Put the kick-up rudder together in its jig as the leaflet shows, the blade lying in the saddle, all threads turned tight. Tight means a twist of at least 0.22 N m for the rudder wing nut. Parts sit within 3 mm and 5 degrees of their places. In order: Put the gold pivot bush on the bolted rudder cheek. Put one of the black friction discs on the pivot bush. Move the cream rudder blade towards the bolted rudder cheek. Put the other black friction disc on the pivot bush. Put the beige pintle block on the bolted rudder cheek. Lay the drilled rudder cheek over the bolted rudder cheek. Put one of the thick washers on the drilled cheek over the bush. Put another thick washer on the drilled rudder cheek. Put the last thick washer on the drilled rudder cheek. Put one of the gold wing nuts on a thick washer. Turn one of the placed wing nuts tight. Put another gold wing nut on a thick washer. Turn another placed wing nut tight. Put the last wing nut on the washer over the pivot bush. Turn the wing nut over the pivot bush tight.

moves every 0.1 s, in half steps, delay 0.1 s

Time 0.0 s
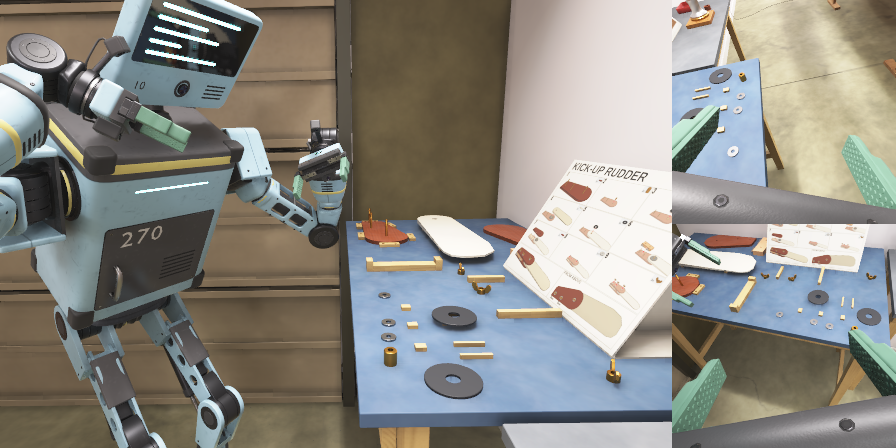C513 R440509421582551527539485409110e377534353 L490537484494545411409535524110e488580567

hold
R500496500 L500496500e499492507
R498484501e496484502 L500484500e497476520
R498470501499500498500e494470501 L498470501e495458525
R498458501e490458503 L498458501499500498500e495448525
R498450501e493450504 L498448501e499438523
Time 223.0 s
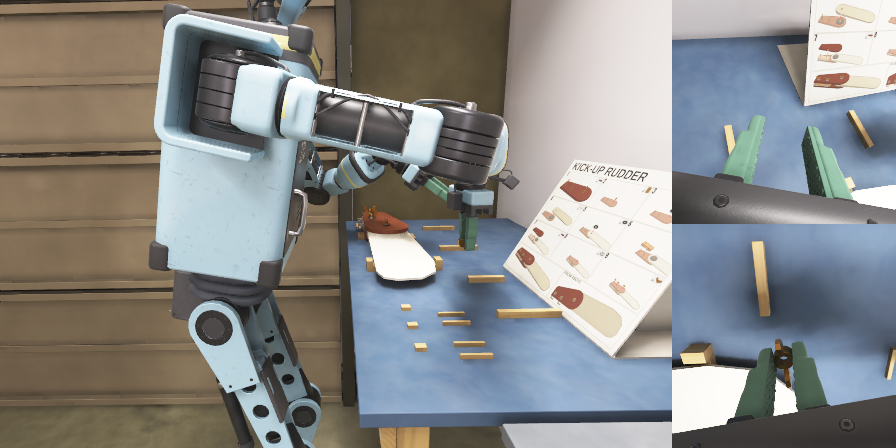C513 R569569467500600500520500402016e543509395 L576551523573558463455500411035e484550591

hold
hold
B500501503
B499503511
B499506523
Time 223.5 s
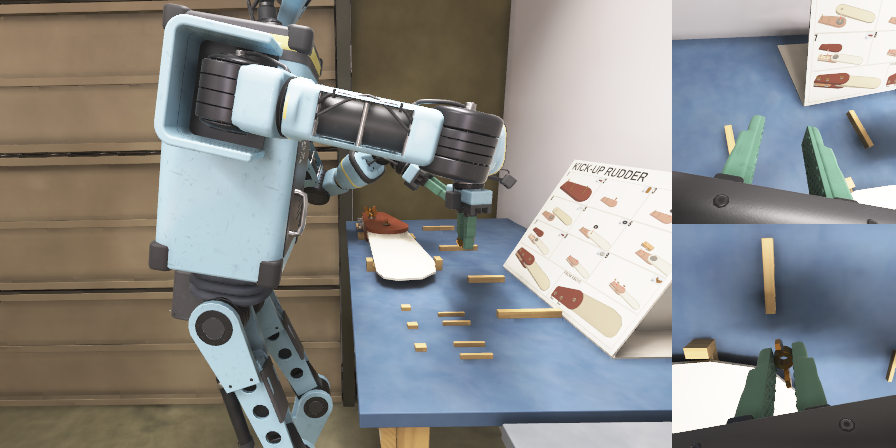C513 R569569469500600500522500402016e544509397 L576551523573558464455500410035e483550592

B498509536
B498512547
B497514556
B496516564
B496517570
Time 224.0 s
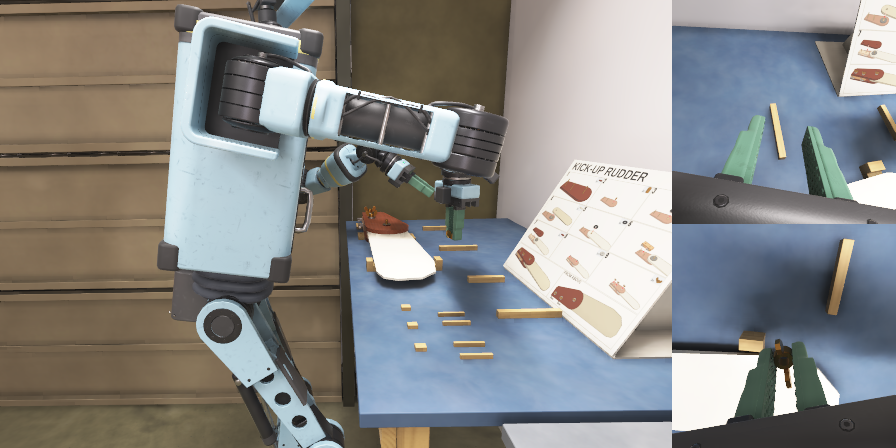C513 R567569490500600500536500407016e552509414 L566551545578558475469500405035e465550599

B496518573
B496518575
B495518576
B495518574
B496517569
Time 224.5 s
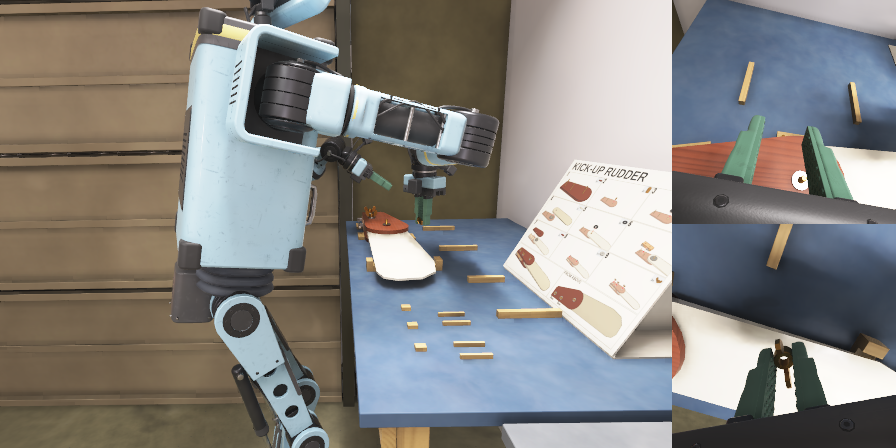C513 R555569528500600500560500420016e562509451 L539551581582558497496500400035e427550605

B497516563
B497514555
B498511546
B498508535
B499506524
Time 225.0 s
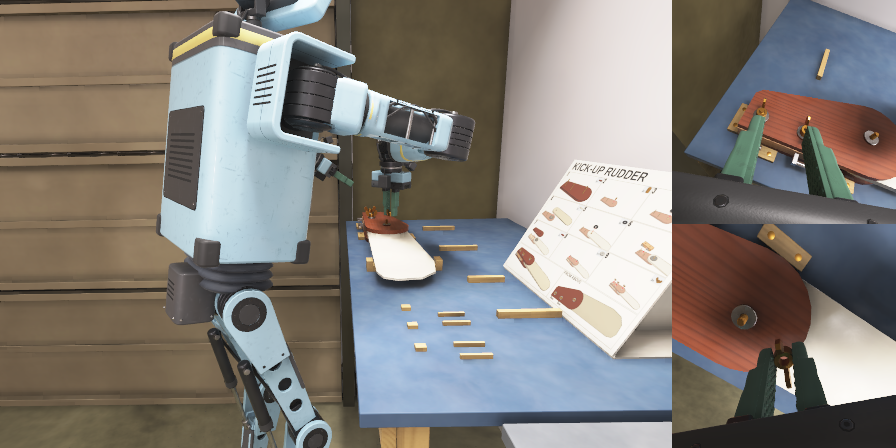C513 R538569557500600500577500436016e562509483 L510551604580558516519500402035e396550602

B499503511
hold
hold
hold
R498500501
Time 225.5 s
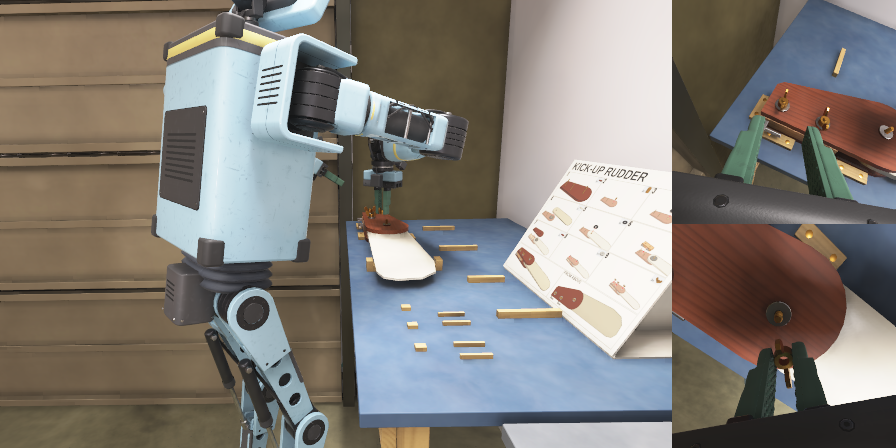C513 R534569561500600500580500439016e561509489 L504551607579558519523500403035e390550600

hold
hold
hold
R512506514
R524512528
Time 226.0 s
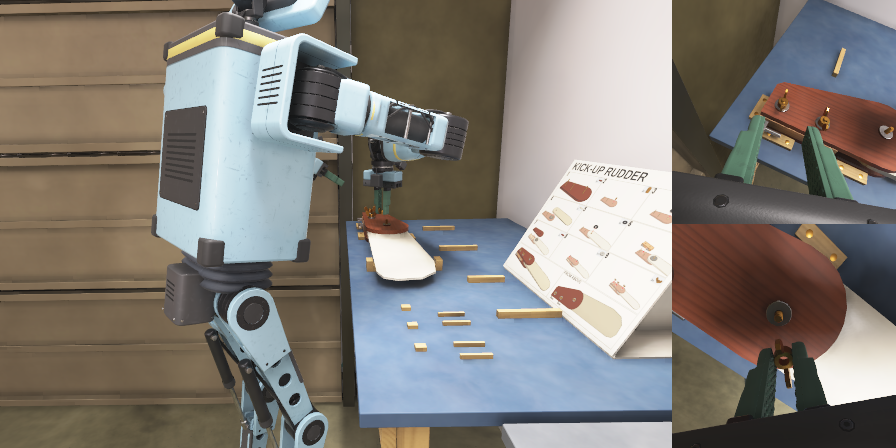C513 R534569562500600500580500440016e561510490 L504551607579558519524500403035e390550600

R523518526
R515520519
R507514510
hold
R500500500
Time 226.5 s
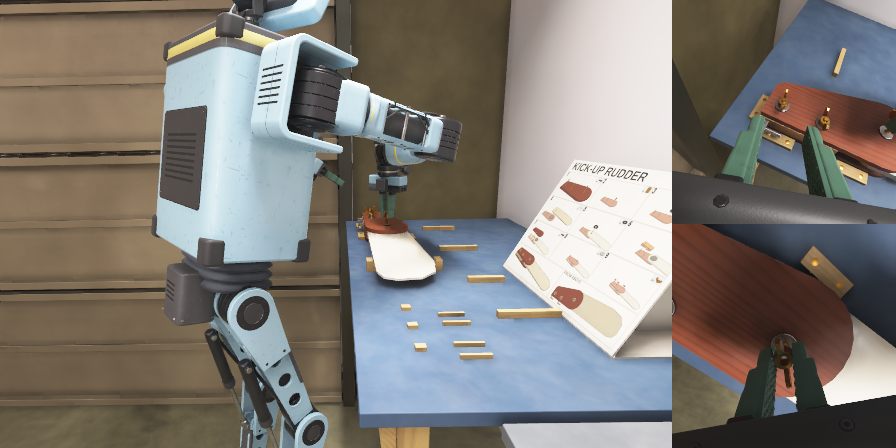C513 R538573567500600500580500439016e559511493 L504551607579558519524500403035e390550600

hold
hold
R500502500
R499504498
R498506496
R498508496
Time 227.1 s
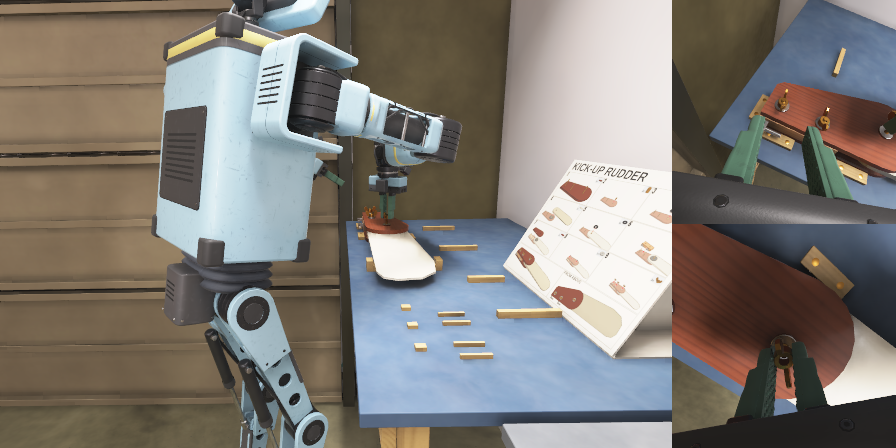C513 R538574567500600500580500440016e559511492 L504551607579558519524500403035e390550600

R499510498
R500510500
R500508500
hold
hold
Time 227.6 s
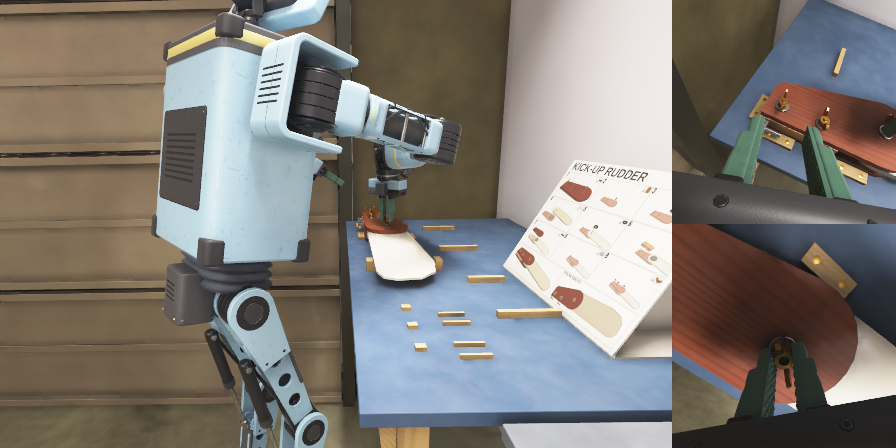C513 R538576566500600500580500440016e559512492 L504551607579558519524500403035e390550600

R500504500
R500508500500506500500
R500506500500538500500
R500502500500574500500
R502502499500588500500
R502502499500590500500
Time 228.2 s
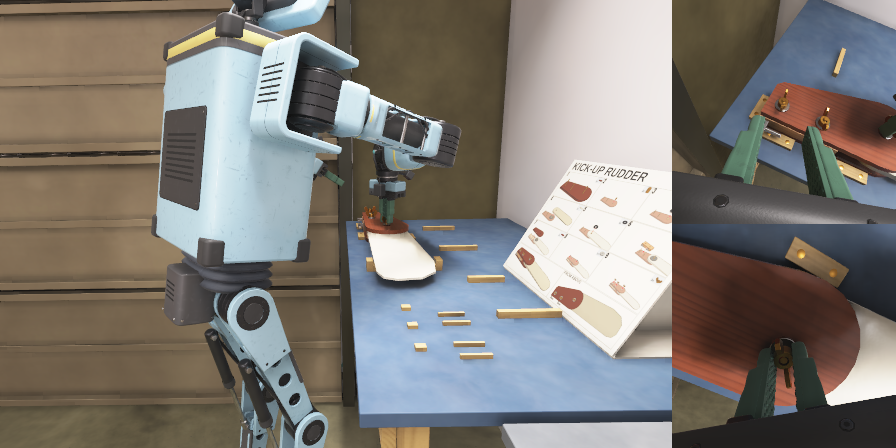C513 R538577567500600500559500419016e558514492 L504551607579558519524500403035e390550600

R502502499498592501500
R502502499498592501500
R502502499500590500500
R502502499500590500500
R502502499498590501500
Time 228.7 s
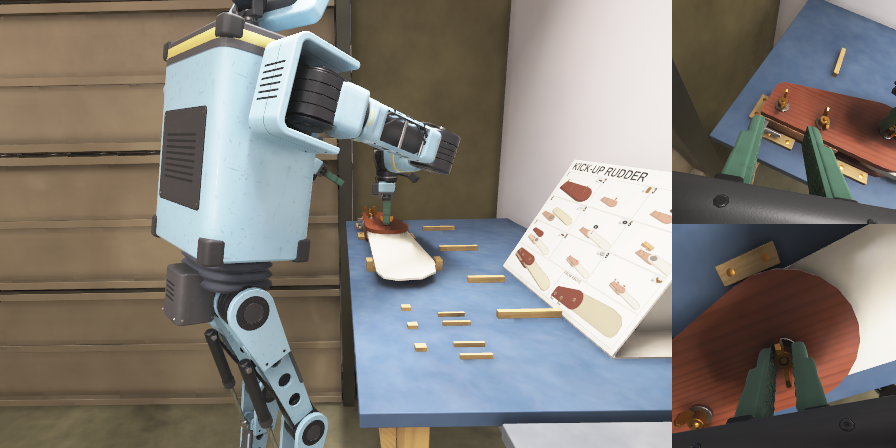C513 R538576567500600500477500403016e557517492 L504551607579558519524500403035e390550600

R502502499498584501500
R502502499498554501500
hold
hold
hold
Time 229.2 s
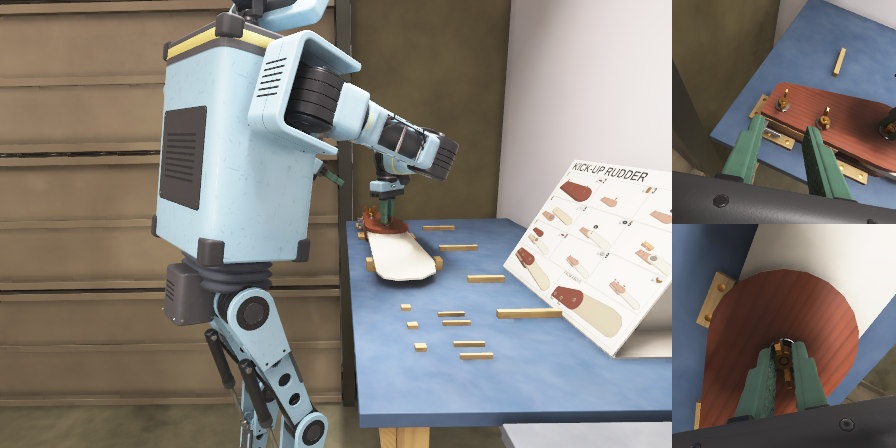C513 R538576567500600500427500431016e556520491 L504551607579558519524500403035e390550600

R502502499500500500532
hold
hold
hold
hold
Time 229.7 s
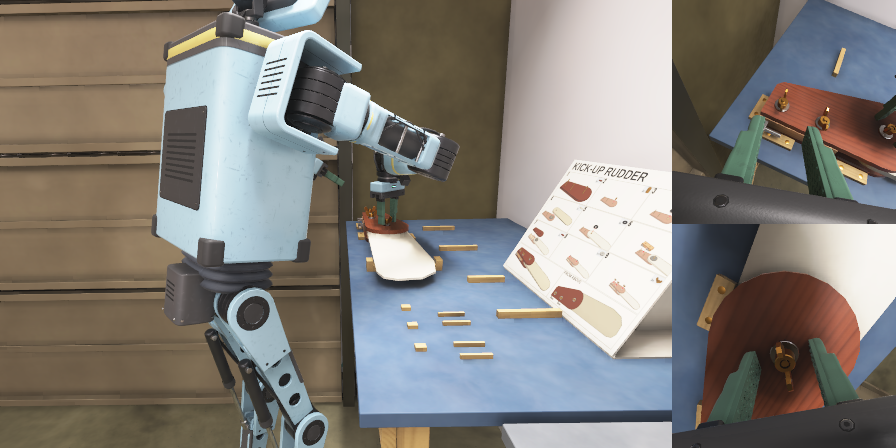C513 R538577567500600500427500432048e556520491 L504551607579558519524500403035e390550600

hold
R502494487
R507482462
R502480449
R490490453
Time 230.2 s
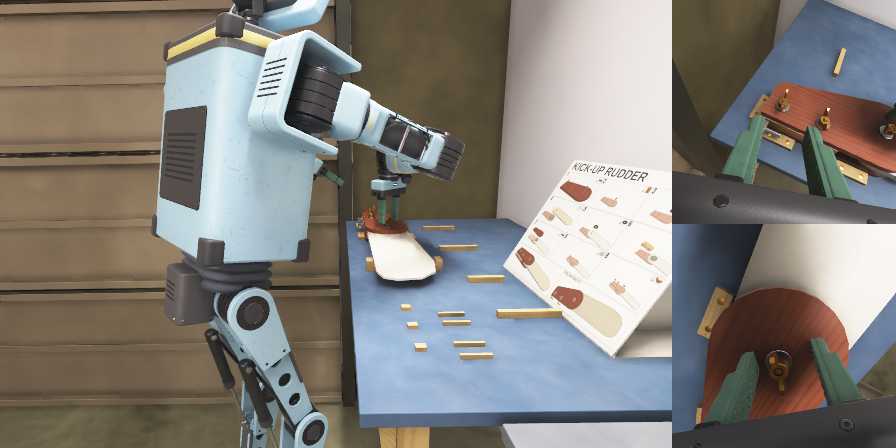C513 R539574561500600500427500431048e558520488 L504551608579558519523500403035e390550600

R472500470
R458502486
R453502505
R454502525
R467500540
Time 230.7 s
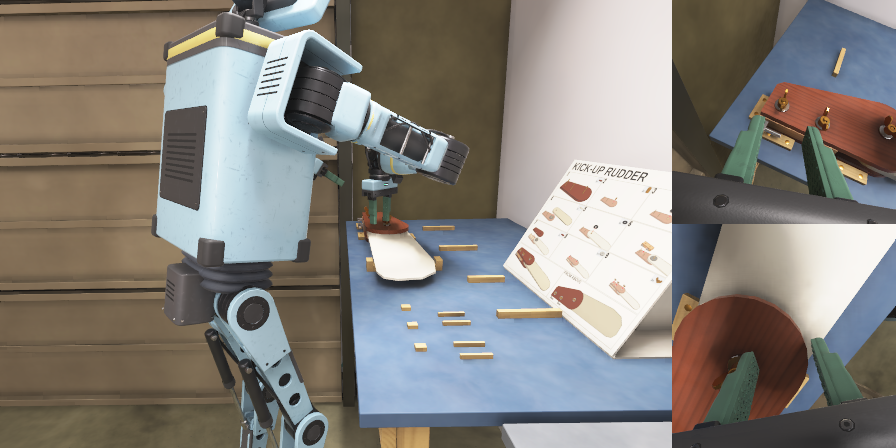C513 R530574557500600500427500432048e560522484 L504551607579558519524500403035e390550600

R484500547
R506500545
R527500533
R541500517
R548500497
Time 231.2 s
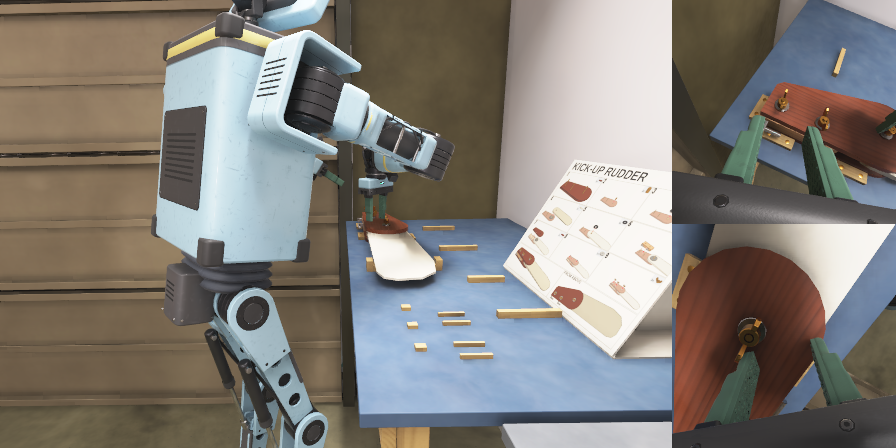C513 R530574567500600500427499431047e554521494 L504551607579558519524500403035e390550600

R547500477
R537500459
R517500452
R491502455
R473502467
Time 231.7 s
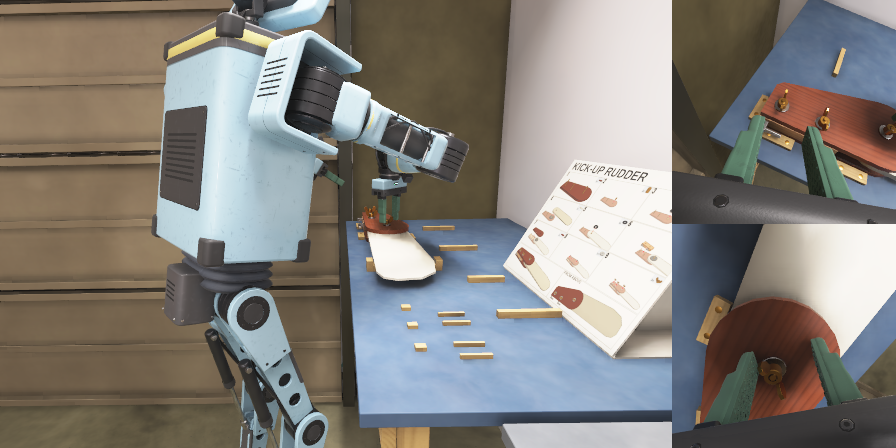C513 R538574559500600501427500431048e560520485 L504551607579558519523500403035e390550600

R459502483
R453502505
R454500525
R467500540
R484500550
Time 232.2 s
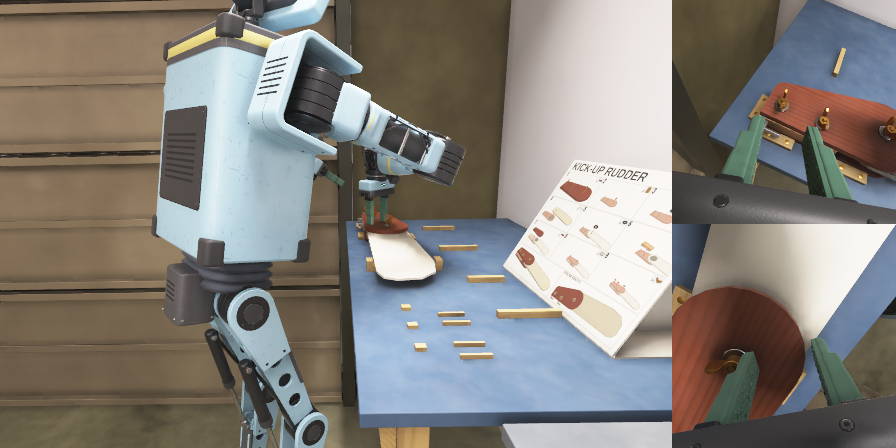C513 R528574560500600500427500432048e557522489 L504551607579558519524500403035e390550600

R504500546
R525498534
R541498517
R548500497
R547500477
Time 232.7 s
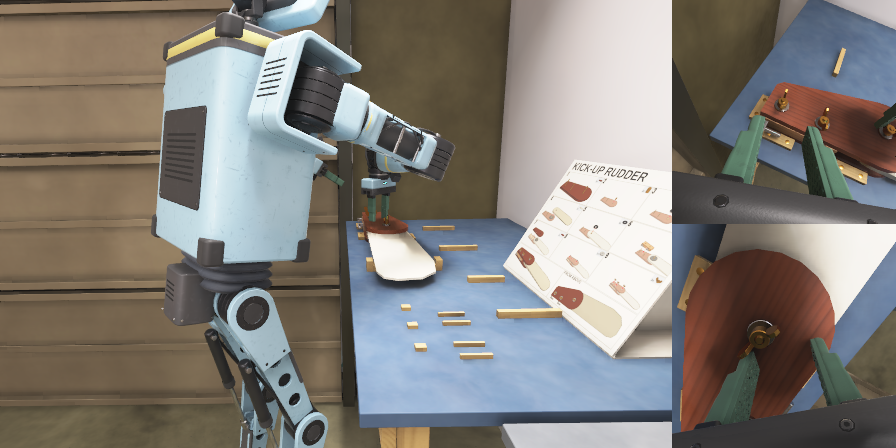C513 R534574567500600500427500431048e555520492 L504551607579558519524500403035e390550600

R535500460
R517502452
R493502454
R473502467
R459502483
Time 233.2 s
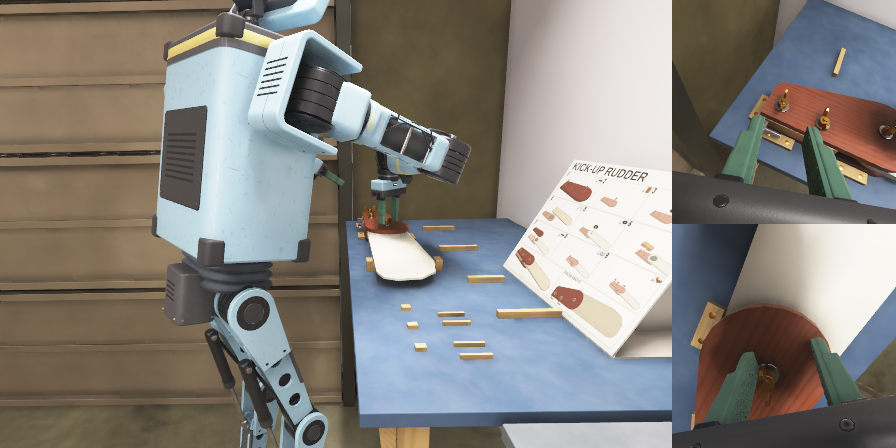C513 R536574556500600501427500431048e561522483 L504551607579558519523500403035e390550600

R454500502e490500519
R454500525
R467500540
R483500548
R504500546
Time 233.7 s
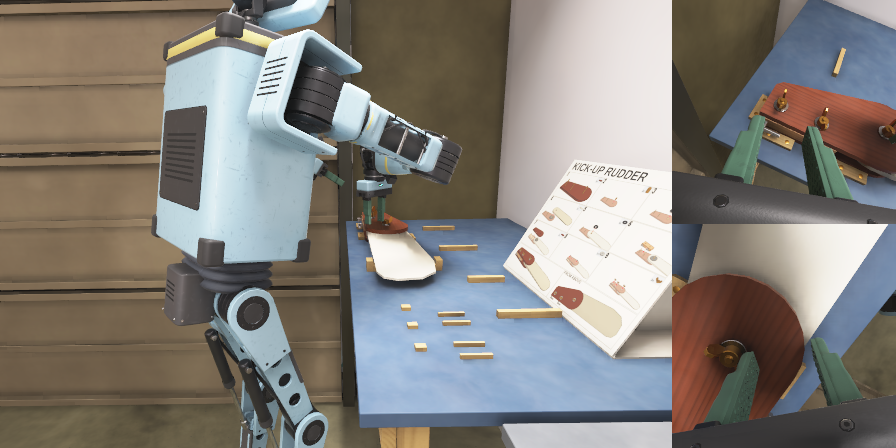C513 R527575561500600500427500432048e557522489 L504551607579558519524500403035e390550600

R526500536
R541500517
R548500497
R547500477
R535500460
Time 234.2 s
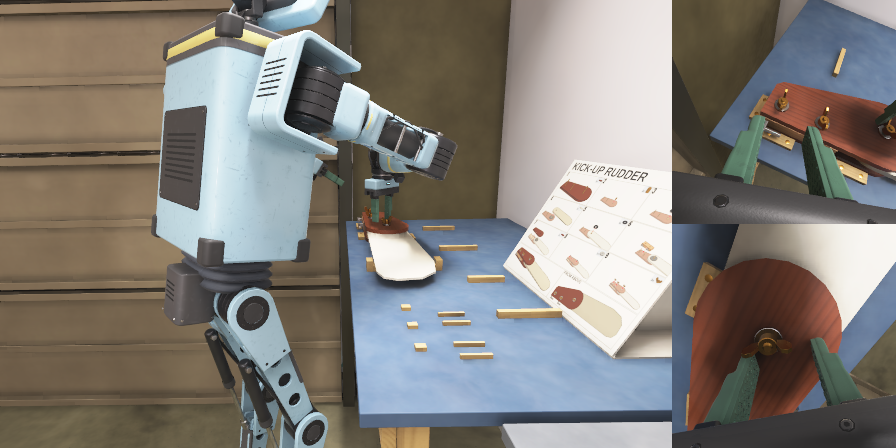C513 R535575566499600500427500431047e555520492 L504551607579558519524500403035e390550600

R522500474
R504500516
R494500535
R494500522
hold
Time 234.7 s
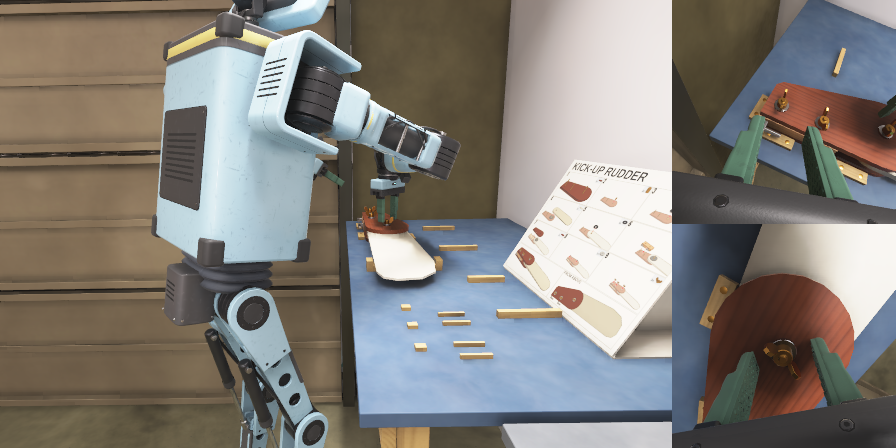C513 R538575567500600500427500431048e556520491 L504551608579558519524500403035e390550600

hold
hold
hold
R499500503500454500500
R498500501500406500500
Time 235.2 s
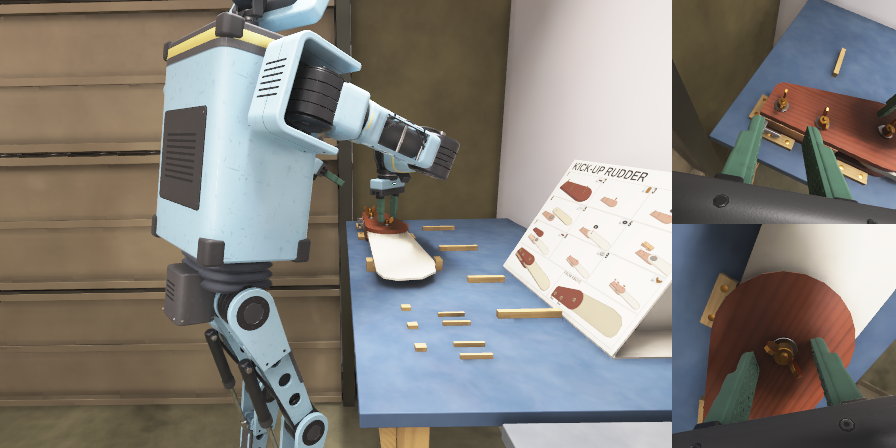C513 R538575567500600500430500428048e557520491 L504551607579558519524500403035e390550600

R500502500502390499500
R500504500502390499500
R500502500500390500500
R500500500500390500500
R500502500502392499500
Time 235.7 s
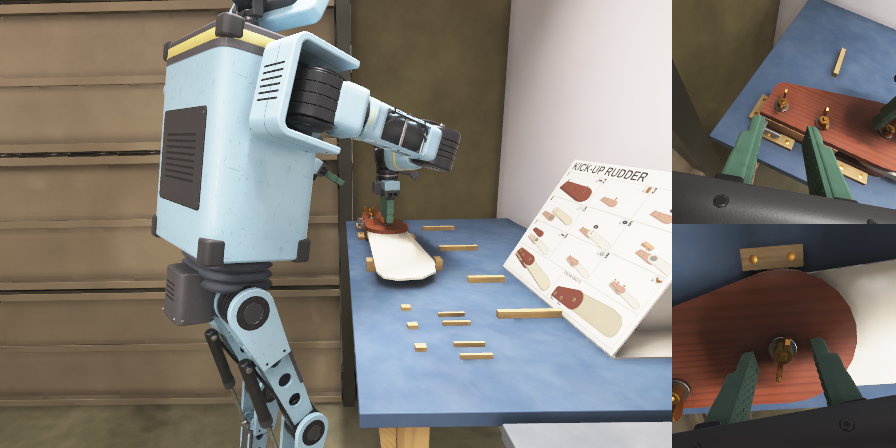C513 R538575567500600500536500407048e558515492 L504551607579558519524500403035e390550600

R500502500502392499500
R500502500500390500500
R501500502500390500500
R500502500500390500500
R500502500500390500500
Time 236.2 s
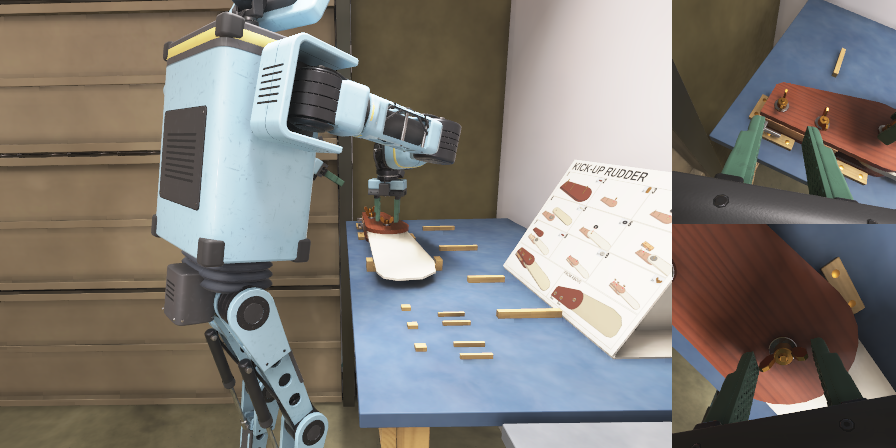C513 R538576567500600500597500474048e558512493 L504551607579558519524500403035e390550600

R500502500502390499500
R501502502502390499500
R500502500500390500500
R500502500500404500460
R500502500500480500460
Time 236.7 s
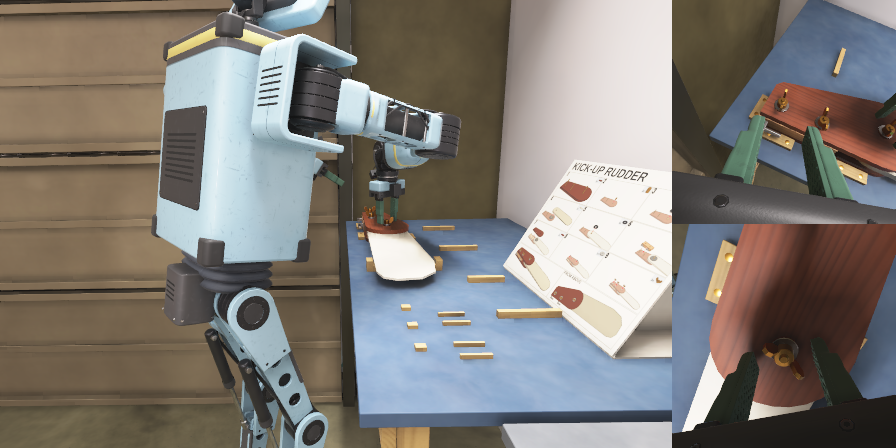C513 R538577567500600500572500569048e559509493 L504551607579558519524500403035e390550600

R500500500500562500460
R500500500500598500468
R500500500500604500500
R500500500498606501500
R500500500499606503500
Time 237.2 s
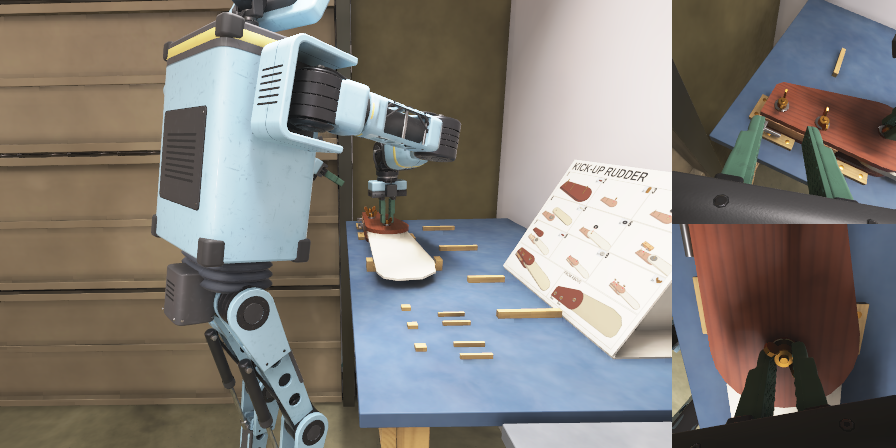C513 R538577567500600500599500514016e559511493 L504551607579558519524500403035e390550600

R500500500500604500500
R500500500500604500500
R500500500500604500500
R502502499500606500500
R502502499498606501500
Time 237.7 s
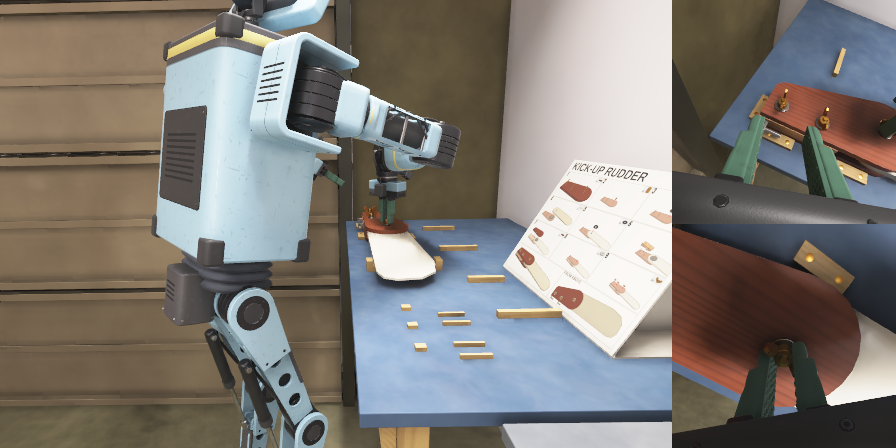C513 R538577567500600500566500424016e558514492 L504551607579558519524500403035e390550600

R502502499498604501500
R502502499498604501500
R501502497498604501500
R501502497498604501500e497510499
R501502497498606501500
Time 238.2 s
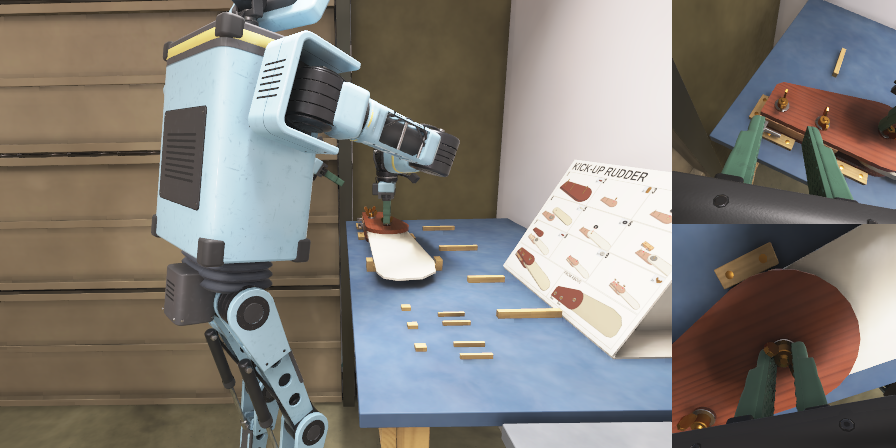C513 R538577567500600500472500404016e557518492 L504551607579558519524500403035e390550600

R501502497498606501500
R501502497498596501500
R501502497498560501500
R501502497498522501500
hold
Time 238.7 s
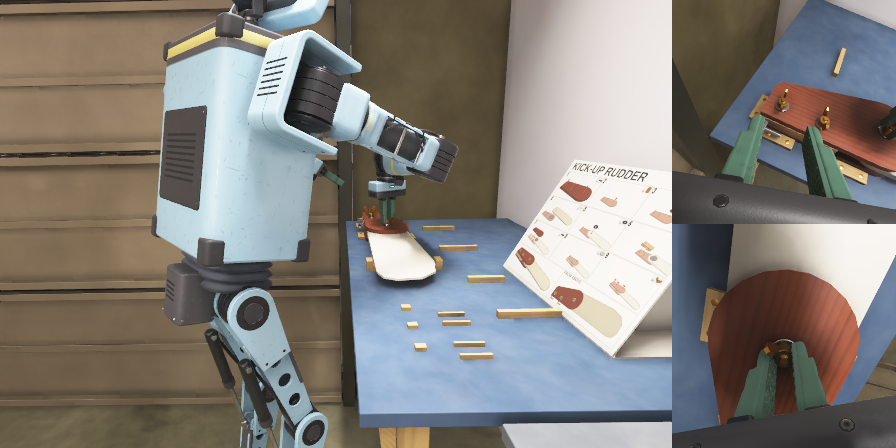C513 R538577567500600501413501450016e556521491 L504551607579558519524500403035e390550600

hold
R501502497498452501532
R501502497498406501500
R500500500500390500500
R498498501500390500500
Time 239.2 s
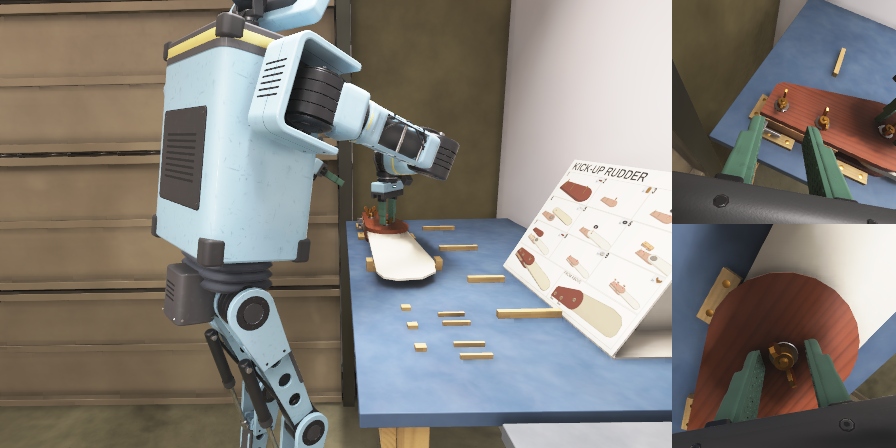C513 R538577566500600500443500418044e556520491 L504551607579558519524500403035e390550600

R498498501500390500500
R500500500501390502500
R501500502501390502500
R500500500502390499500
R498498501502390499500
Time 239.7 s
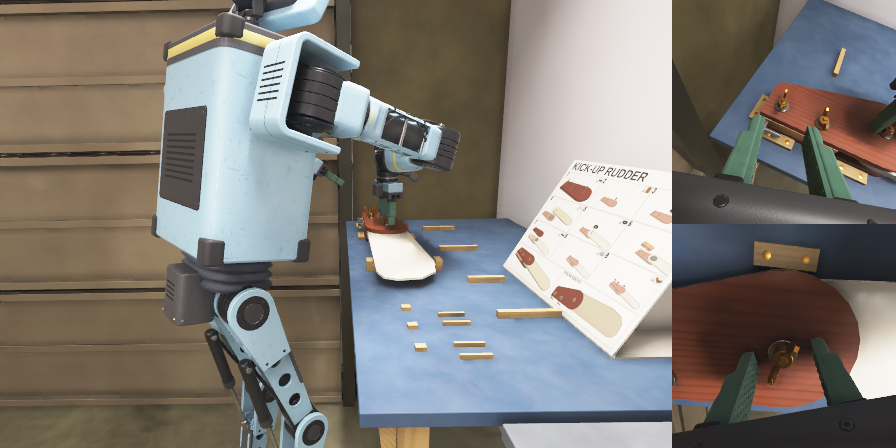C513 R538577567500600500552500415048e558515492 L504551607579558519524500403035e390550600

R500500500500390500500
R501500502500390500500
R500500500502392499500
R500500500502392499500
R500500500500390500500
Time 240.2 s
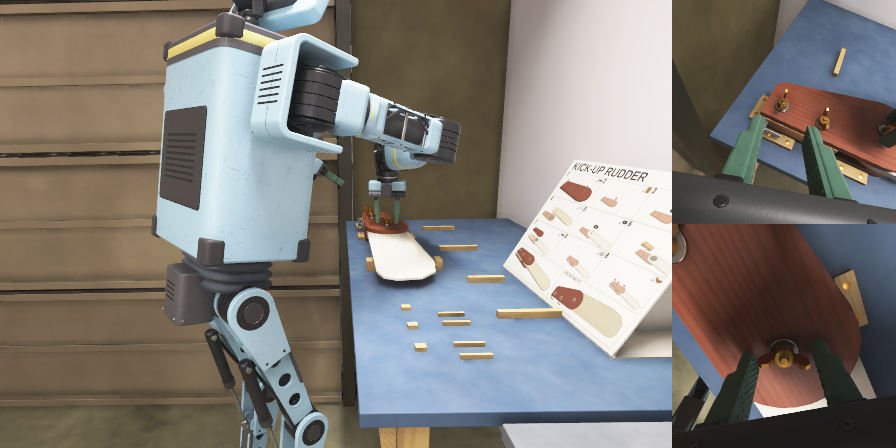C513 R538577567500600500600500491048e559512493 L504551607579558519524500403035e390550600

R500498500500390500500
R500500500500404500460
R500500500500480500460
R500500500500562500460
R500500500500598500469
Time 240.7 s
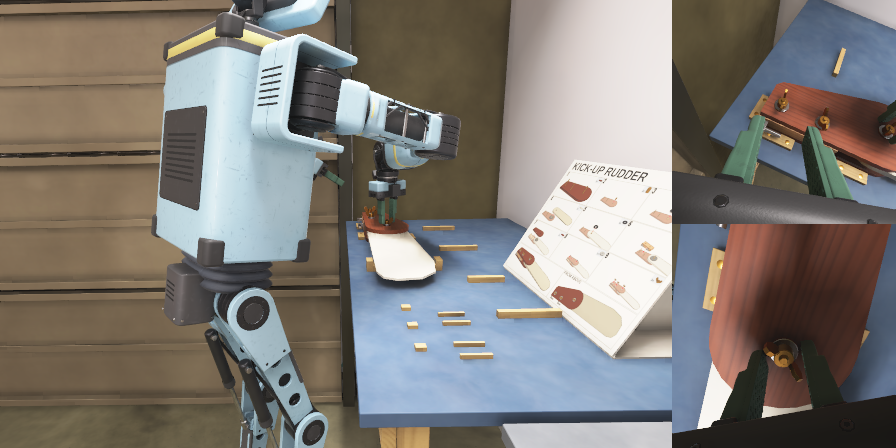C513 R538577567500600500592500539017e559510493 L504551607579558519524500403035e390550600

R500500500500604500500
R500500500500604500500
R500500500500606500500
R500500500498606501500
R500500500499604503500
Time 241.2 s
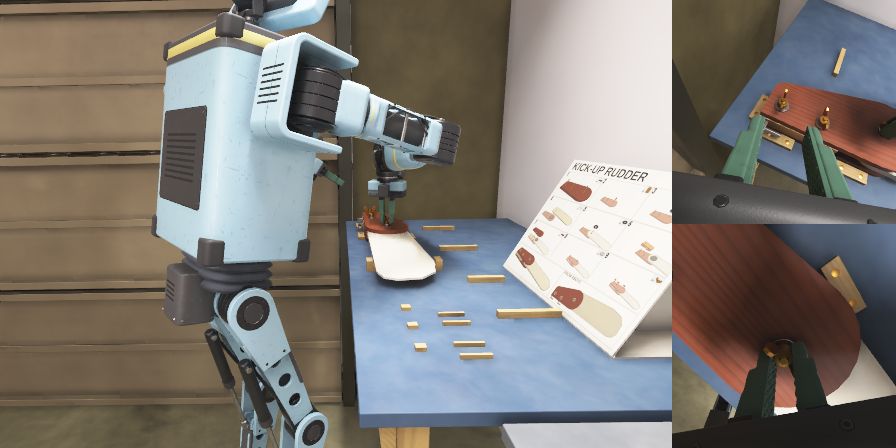C513 R538577567500600500588500452016e558513493 L504551607579558519524500403035e390550600

R500502500500604500500
R502502499500598500500
R502502499500560500500
R502502499500522500500
hold
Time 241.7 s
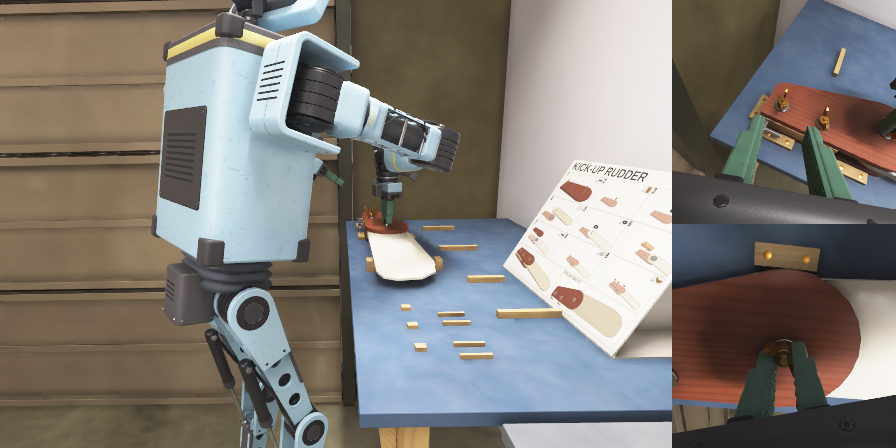C513 R538577567500600500531500405016e558516492 L504551607579558519524500403035e390550600

hold
R502502499500526500500
R502502499500552500500
R502502499500562500500
R502502499498560501500
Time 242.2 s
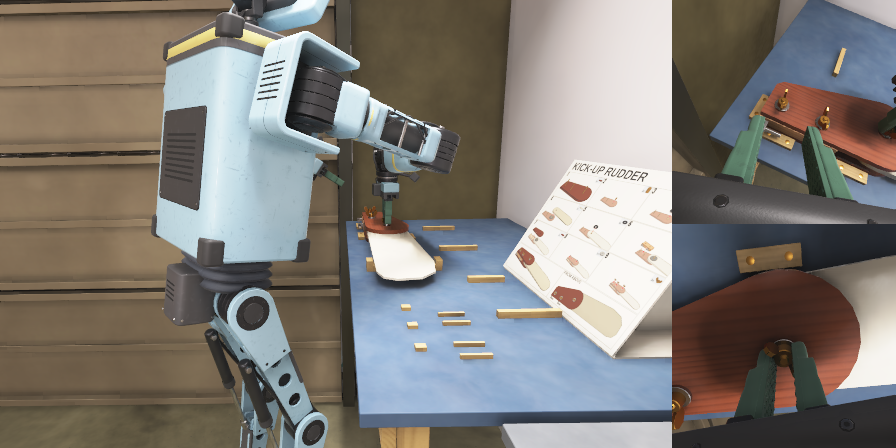C513 R538577567500600500507500400016e557517492 L504551607579558519524500403035e390550600

R502502499498538501500
hold
hold
R502502499500504500514
hold
